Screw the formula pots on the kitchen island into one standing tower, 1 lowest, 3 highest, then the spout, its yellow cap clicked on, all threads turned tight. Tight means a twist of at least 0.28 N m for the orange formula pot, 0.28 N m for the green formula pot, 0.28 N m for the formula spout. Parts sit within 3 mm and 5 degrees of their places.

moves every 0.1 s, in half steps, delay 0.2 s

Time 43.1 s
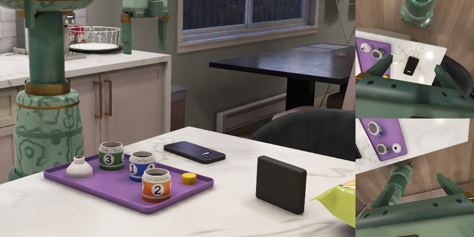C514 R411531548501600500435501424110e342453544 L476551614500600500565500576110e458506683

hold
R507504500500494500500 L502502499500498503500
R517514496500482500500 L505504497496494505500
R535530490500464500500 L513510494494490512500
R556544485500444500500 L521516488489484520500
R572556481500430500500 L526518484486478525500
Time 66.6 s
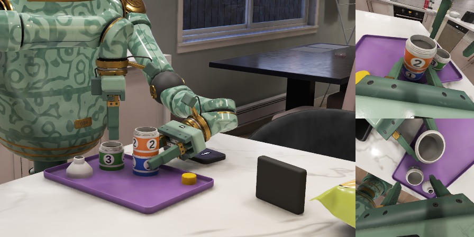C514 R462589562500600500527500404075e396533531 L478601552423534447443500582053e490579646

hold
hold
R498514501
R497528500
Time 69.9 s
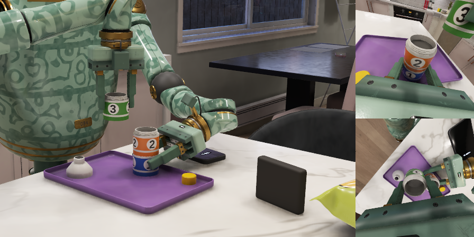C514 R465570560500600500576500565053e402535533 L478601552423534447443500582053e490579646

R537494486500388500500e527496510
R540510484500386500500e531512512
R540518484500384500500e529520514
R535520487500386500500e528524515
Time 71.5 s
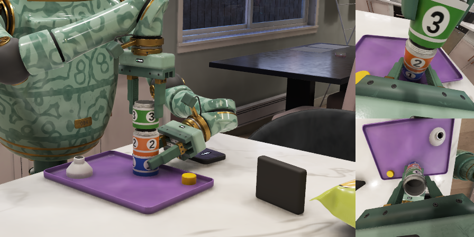C514 R480577553500600500415500553053e414548540 L478601551423534447443500582053e490579646

R500506500500506500500
R500506500500530500500
R500506500499560498500
R500506500499586498500
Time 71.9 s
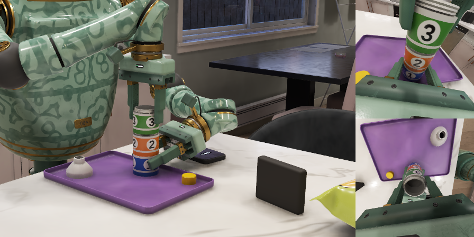C514 R480578553500600500418500557053e414548540 L478601552423534447443500582053e490579646

R500506500497604500500e494478492
R500506500498612501500
R500506500499614498500
R499506498497614500500
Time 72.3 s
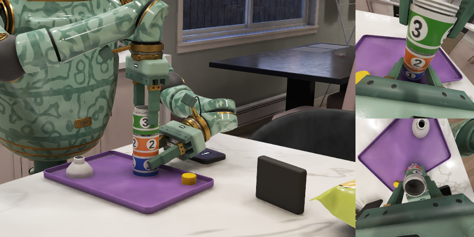C514 R481578553500600500469500595053e412542538 L478601552423534447443500582053e490579646

R499506498498614501500
R499506498498614501500
R497506500498614501500
R497506500498614501500
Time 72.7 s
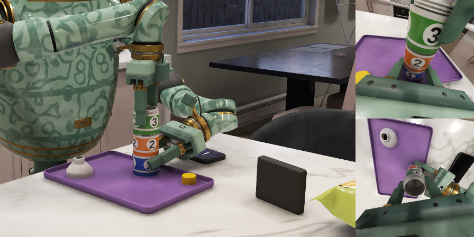C514 R481578553500600501549499587053e411535537 L478601552423534447443500582053e490579646

R498506501498614501500
R498504501498614501500
R497504500498614501500
R497504500500614500500
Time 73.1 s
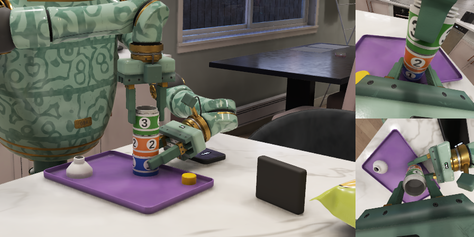C514 R481578553501600500599499513053e410528537 L478601552422534447443500582053e490579646

R497504500500614500500
R498504501501614502500
R500504500501614502500
R498504501500614500500
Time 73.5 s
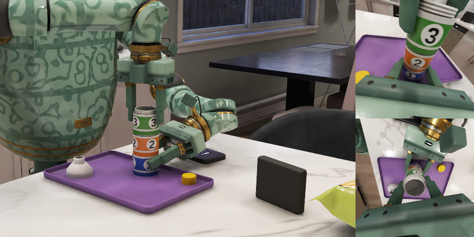C514 R480578553501600500583499444053e410521537 L478601552423534447443500582053e490579646

R498504501500614500500
R498504501500614500500
R500502500500614500500
R500502500500614500500
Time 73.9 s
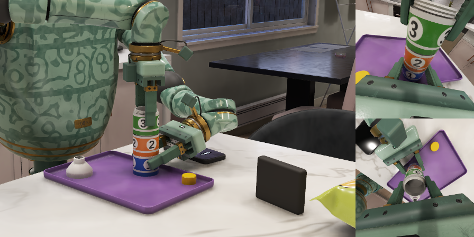C514 R480579553501600500515500401053e410515539 L478601552423534447443499582053e490579646

R500502500500614500500
R500502500500614500500
R500502500499610498500
R500502500499596498500
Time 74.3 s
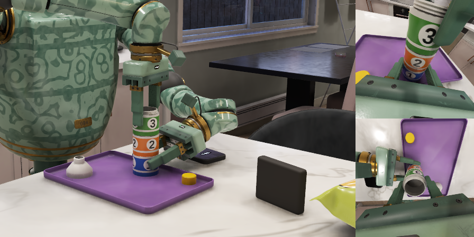C514 R480579553500600500429500429053e411508541 L478601552423534447443499582053e490579646

R500502500500576500500
R499502498500544500500
hold
hold
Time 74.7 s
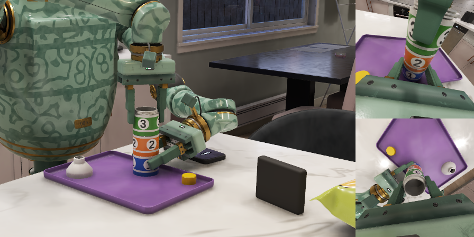C514 R480579553500600500403500475053e412503544 L478601552423534447443499582053e490579646

hold
R500500500500500500500
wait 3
R500500500500500500511
hold
hold
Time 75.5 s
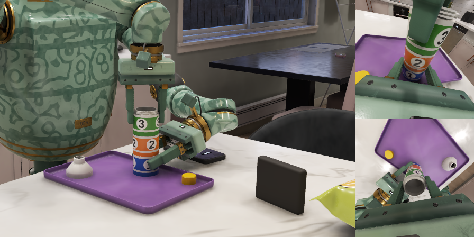C514 R480579553500600500402500478053e412503544 L478601552423534447443499582053e490579646

hold
R498498501500492500500
R500496503500474500500
R500498503500454500500
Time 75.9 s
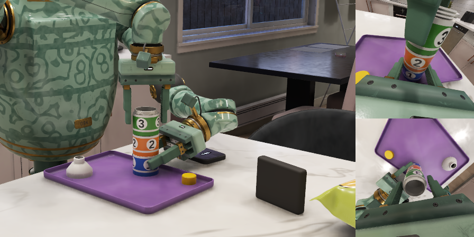C514 R480579553500600500403500476064e412503544 L478601552423534447443500582053e490579646

R501498502500438500500
R500498500500434500500
R500500500500442500500
R500500500500456500500
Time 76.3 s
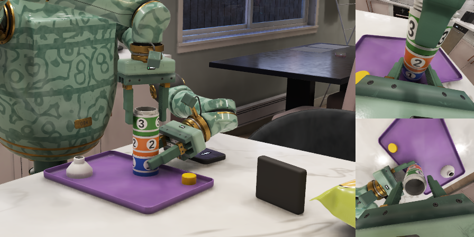C514 R481578554500600500417500445064e411507542 L478601552423534447443500582053e490579646

R498500501500478500500
hold
hold
hold
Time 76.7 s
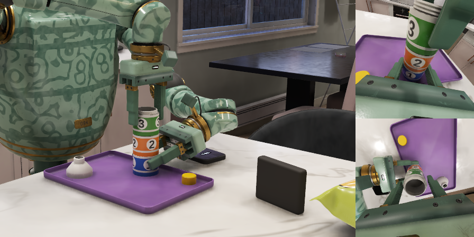C514 R480579554500600500434500425064e411509541 L478601552423534447443500582053e490579646

R500498500500500500475
hold
hold
hold
R500500500500510500500
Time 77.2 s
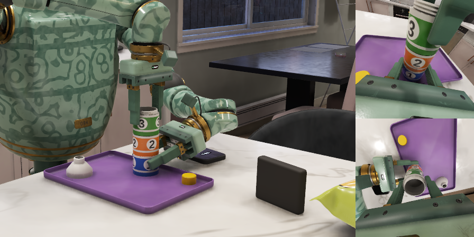C514 R480579554500600500434500425053e411509541 L478601552422534447443500582053e490579646

R500500500500532500500
R501500502500554500500
R501500502499574498500
R501500502499586498500
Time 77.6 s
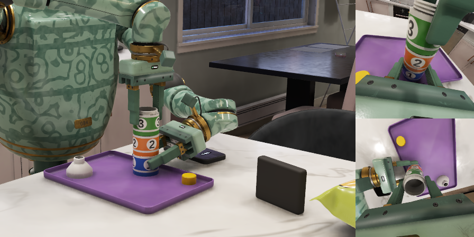C514 R480579554500600500423500436053e411507542 L478601552422534447443500582053e490579646

R500500500499590498500e506486508
R500500500500588500500e500494503
R500500500500582500500e501498502
R500500500499572498500
